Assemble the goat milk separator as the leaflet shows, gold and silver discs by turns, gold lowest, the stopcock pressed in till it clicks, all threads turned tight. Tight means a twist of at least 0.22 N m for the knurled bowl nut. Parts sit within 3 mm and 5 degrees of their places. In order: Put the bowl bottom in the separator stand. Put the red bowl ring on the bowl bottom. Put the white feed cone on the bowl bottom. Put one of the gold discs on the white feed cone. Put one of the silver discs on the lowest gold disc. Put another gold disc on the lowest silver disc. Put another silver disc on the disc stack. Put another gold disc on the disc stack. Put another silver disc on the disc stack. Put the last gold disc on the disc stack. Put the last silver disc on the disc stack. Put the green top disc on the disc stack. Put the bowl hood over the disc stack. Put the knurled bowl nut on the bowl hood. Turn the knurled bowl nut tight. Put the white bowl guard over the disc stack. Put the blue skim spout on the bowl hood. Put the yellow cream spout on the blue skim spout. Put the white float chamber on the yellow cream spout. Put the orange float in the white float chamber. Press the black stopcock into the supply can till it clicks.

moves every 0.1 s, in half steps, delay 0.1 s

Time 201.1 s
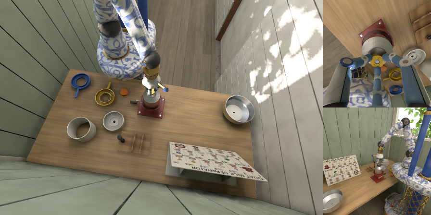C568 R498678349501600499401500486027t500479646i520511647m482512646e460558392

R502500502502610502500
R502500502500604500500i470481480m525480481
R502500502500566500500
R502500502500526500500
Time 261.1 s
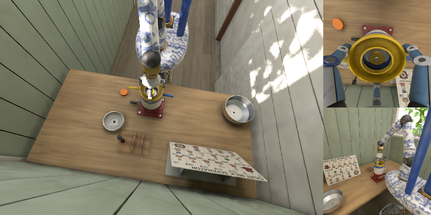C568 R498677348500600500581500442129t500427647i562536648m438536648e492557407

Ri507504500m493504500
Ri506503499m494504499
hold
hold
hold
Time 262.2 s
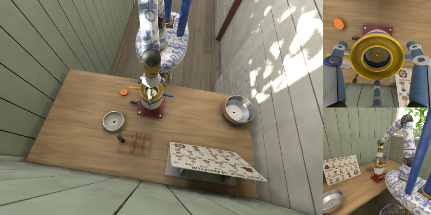C568 R497671348500600500581500442142t500419647i571540647m430541647e493555412

R447430473
R422456462
R406488455
R400512453e444524455
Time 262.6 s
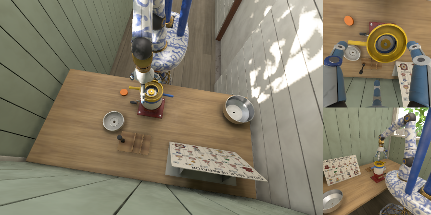C568 R485659342500600500581500442142t500419647i571540647m430541647e490556411

R404530455500500500500
R408542456
R412554458
R416564460
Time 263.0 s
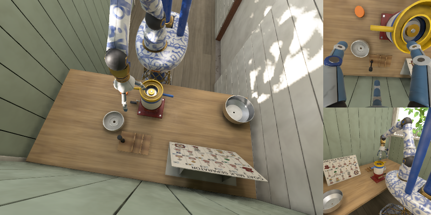C568 R465665333501600501581500442142t500419647i571540647m430541647e477563400

R422572464
R428580467
R438586469
R445594473
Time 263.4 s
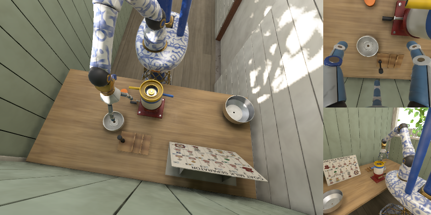C568 R449681326501600501581500442142t500419647i571540647m430541647e466575389

R455600478
R463604482
R473604485
R484604491
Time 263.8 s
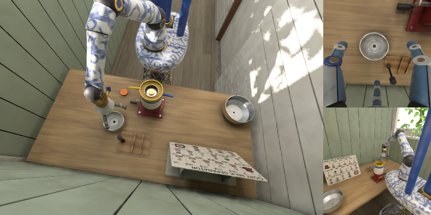C568 R440701321501600501582500442142t500419647i571540647m430541647e458590380

R490590496
R496568498
R500542500
R500518500
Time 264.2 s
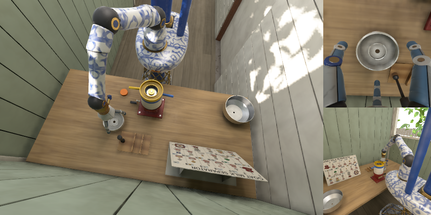C568 R438718320500600500582500442142t500419647i571540647m430541647e456600376

hold
hold
hold
hold
R502516500
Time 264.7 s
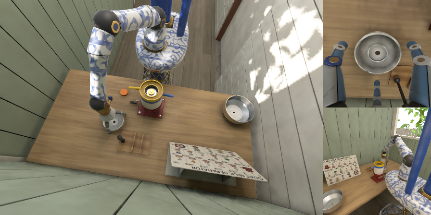C568 R438719320500600500582500442142t500419647i571540647m430541647e456600375

R504532500
R504538498
R502534500
R500520500
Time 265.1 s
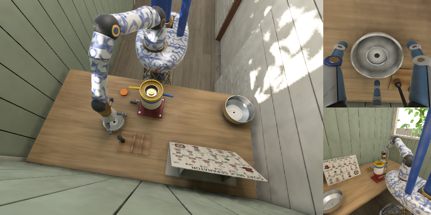C568 R438725320500600500582500442142t500419647i571540647m430541647e455605373

hold
R500500500
hold
Rt500502500i498499500m502499500
Rt500508500i493496500m507496500
Rt500511500i490495500m510494500
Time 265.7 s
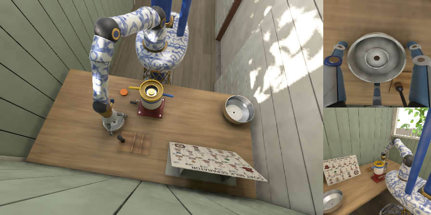C568 R438727320500600500582500442142t500420647i569540647m431540647e455605373

Rt500510499i491495499m509495499
Rt500501500i497498501m503498501
Rt500508502i487492503m512493503
Rt500519503i473484503m526485503
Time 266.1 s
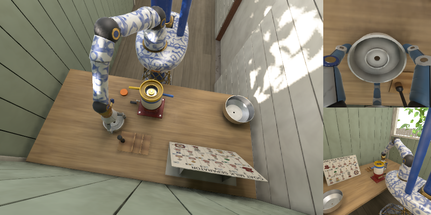C568 R438727320500600500582500442126t500428647i561535647m439535647e455605373

Rt500525502i466481500m533481500
hold
Ri468482500
Rt500522502i470482501m530483501
Rt500520502i472483501m528484501
Rt500519502i473484501m526485501
R500498500t500517502i475485501m524486501
R500480500i476486502m523487501
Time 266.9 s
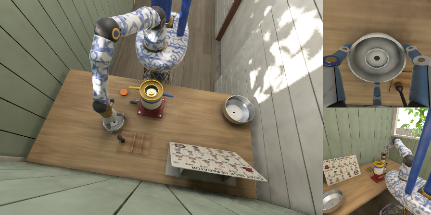C568 R438727320500600500581500442121t500430648i559534648m441534648e455605373

R502456502t500516502i477486502
R508428506m522487502
R516410507
R529402513
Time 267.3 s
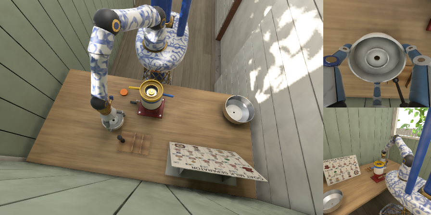C568 R440714321500600500581500442121t500430648i560534648m441534648e457595377

R537400516
R541402518
R543402520t500517502i476486501m524487501
R543402522
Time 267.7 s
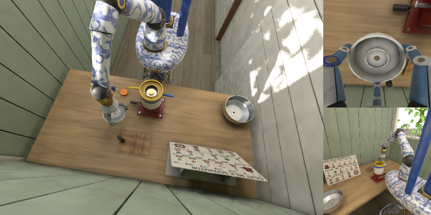C568 R448693325499600499581500442121t500430648i559534648m441534648e465579386

R543402520
R543404520
R545404520
R551408524
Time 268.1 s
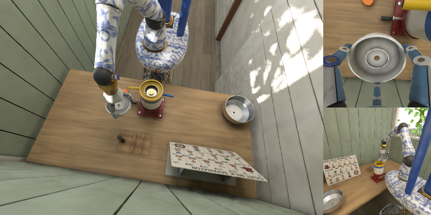C568 R457673329499600499581500442121t500430648i559534648m441534648e474567396

R562420529
R576442534
R588466542
R594484543
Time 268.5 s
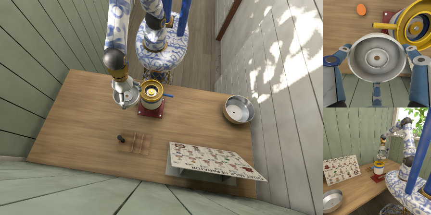C568 R472660336499600499581500442121t500430648i559534648m441534648e484558407

R596496545
R594502543
R586502542
R568500533
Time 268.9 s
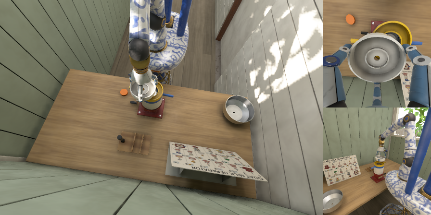C568 R492660345499600499581500442121t500430648i559534648m441534648e494554415

R547500522m523486501
R525500511
hold
R500500500
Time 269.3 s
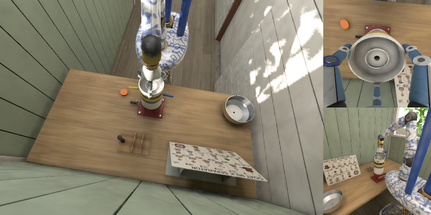C568 R498660349500600500581500442121t500430648i559534648m441534648e496553417

hold
hold
hold
R500518500
R500536500
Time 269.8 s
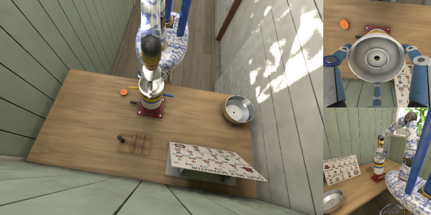C568 R498661348500600500581500442121t500430648i559534648m441534648e495554416

R500540500
R500534500
R500520500
hold
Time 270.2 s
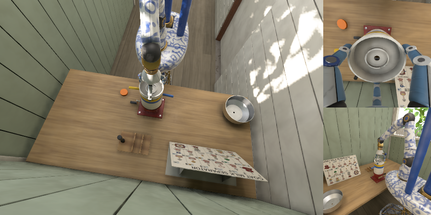C568 R498669348500600500581500442121t500430648i559534648m441534648e493555411

hold
R500502500
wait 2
Rt500508502i488493502m511493502
Rt500501500i500500501m500500501
Rt500499500i501501500m499501500
Rt500499500i501501500m499501500
Rt500498500i501501500m499501500
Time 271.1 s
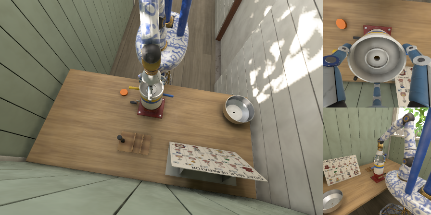C568 R498669348500600500581500442126t500428648i561536648m439535648e493555411

Rt500498500i502501500m498501500
Rt500492500i507504500m493504500
Rt500493499i507504499m493504499
hold
hold
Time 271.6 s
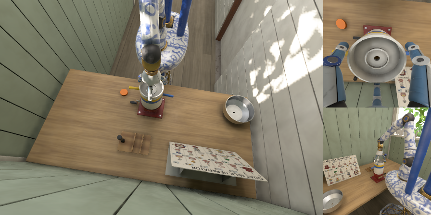C568 R498669348500600500581500442142t500420647i568540647m432539648e493555411

Rm498501499
hold
R500492500
R500476500
R500462500
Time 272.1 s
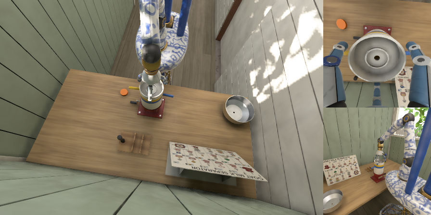C568 R498667348500600500581500442142t500420647i569540647m430540647e494555413

R500454502
R500462500
hold
hold
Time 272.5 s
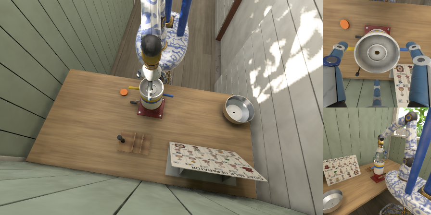C568 R498660349500600500581500442142t500420647i569540647m430540647e496553417

hold
hold
R472500501t500504500i499499500m502499500
R442500501t500509500i494496500m507496500
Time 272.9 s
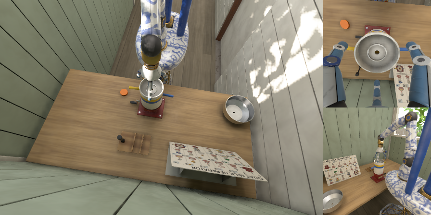C568 R496660348500600500581500442142t500421647i569540647m431540647e496553417

R412498504t500512500i491494500m510495500
R394500507t500510500i491495499m509495499
R387500514t500507500i492495499m509495499
R387500520t500505500i491495500m509495500
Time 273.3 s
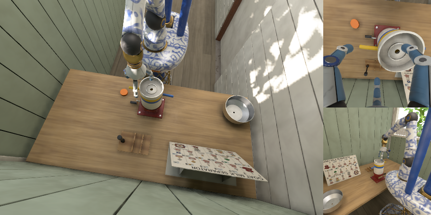C568 R475660350501600500581499442117t500434647i558533647m442533647e491554417

R392500533t500504500i490494500m510494500
R398502547t500505500i490494500m511494500
R419506570t500507500i490495500m510494500
R444518587t500508500i490494500m510494500
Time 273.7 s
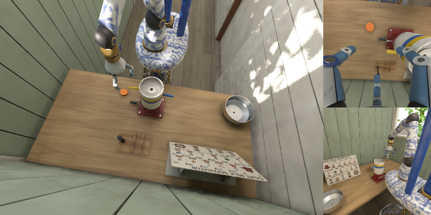C568 R454661360501600500581499442095t500440647i547527647m454527647e488554420

R468548580t500508499i490494497m510494496
R483580561t500508500i491495495m507496497
R490602537t500508500i496498498m504497497
R495610520t500509500i497499498m502499498e434528459
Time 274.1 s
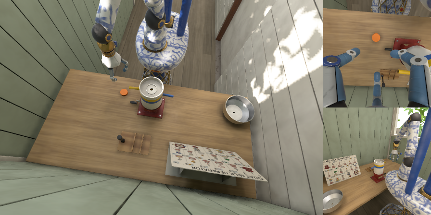C568 R449676373500600500581500442072t500450647i536521643m464521644e483555419

R498614510t500505498i498499499m502499499
R500614504t500506499i490494496m509495496
R502614500t500501500i500500499m500500499
R502614498t500504500i499499500m501499500
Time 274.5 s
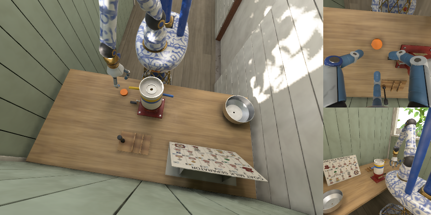C568 R449700375501600500581500442059t500457646i530517641m470518641e468565406

R500612498t500510497i494497498m506496498
R500606498t500502498i503501501m498501501
R500582498t500501500i499500500m501500500
R502556500t500497498i506503501m494504501
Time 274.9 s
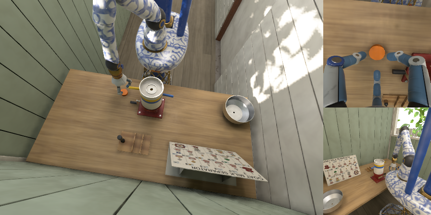C568 R449721375501600500581500442057t500461644i531518642m469518641e458579391

R500528500
R500510498t500499498
hold
hold
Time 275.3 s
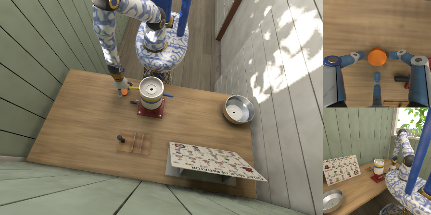C568 R449725375500600500581500442063t500460642i534520642m466520641e458583388

hold
R500514498
R500528496
R500532498
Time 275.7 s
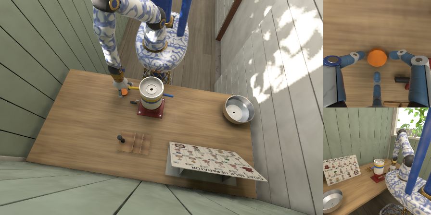C568 R449728374500600500581500442064t500460642i534520642m465520641e457585386

R500528500
R500518500
hold
R500500500
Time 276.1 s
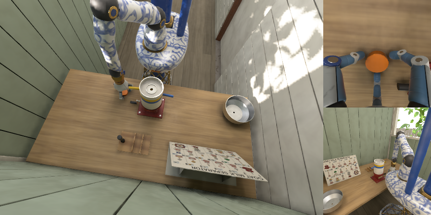C568 R449732374500600500581500442064t500460642i534520642m465520641e456589383

hold
Rt500502498i497499497m503498497
Rt500505493i493496491m505497494
Rt500505494i496498494
Ri497498494m504498494
Rt500501498i497498497m504498496
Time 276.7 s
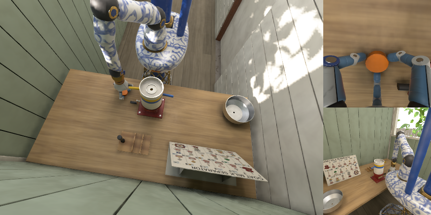C568 R449732374500600500581500442052t500465636i529517635m470517636e456589383

Rt500501499
Rt500502498i498499500
Rt500503498
Rt500502500i498499499m502499499
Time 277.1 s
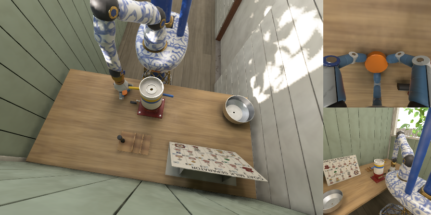C568 R449732374500600500581500442048t500466634i527515633m473516633e456589383

Rt500503501i494496497m506496497
Rt500506500i490494495m510494495
Rt500507499i490494495m511494495
Rm509495496
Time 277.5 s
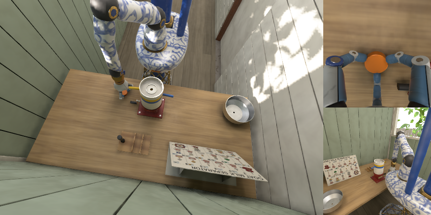C568 R449732374500600500581500442045t500467636i525514632m475514632e456589383

Ri491496496
Ri492496497m508496497
Rm507496497
hold
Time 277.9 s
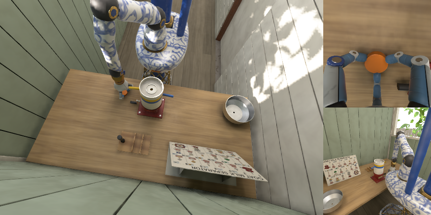C568 R449732374500600500581500442045t500467636i525514632m475515632e456589383

R500496500t500506497i493497497
R500478500
R500456500
R502430500m506496498
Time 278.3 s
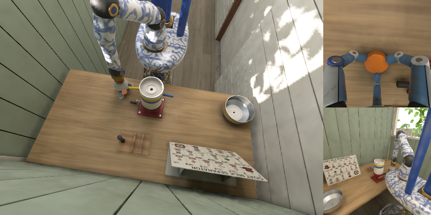C568 R449727374500600500581500442045t500467636i525514632m475515632e457584386

R504410498
R506398496
R510396496
R516396491
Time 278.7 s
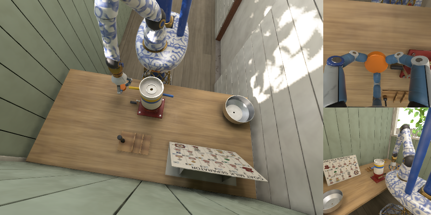C568 R451707373499600500581500442045t500467636i525515632m474515632e465569400

R521398489
R527398485
R533400482t500505498i495496498
R541404478
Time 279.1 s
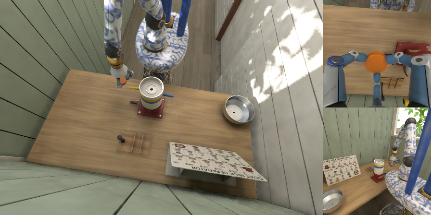C568 R456685371499600500581501442045t500467636i525515632m474515632e479558414

R549410474m506497498
R555414469
R558418467
R568428463
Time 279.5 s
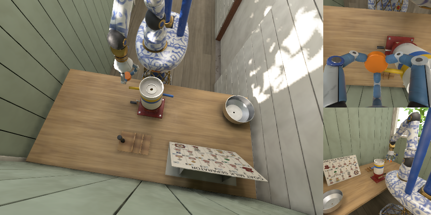C568 R467667365499600500581501442045t500467636i525514632m474515633e492553423

R576442458
R586464454
R592484451
R590498452
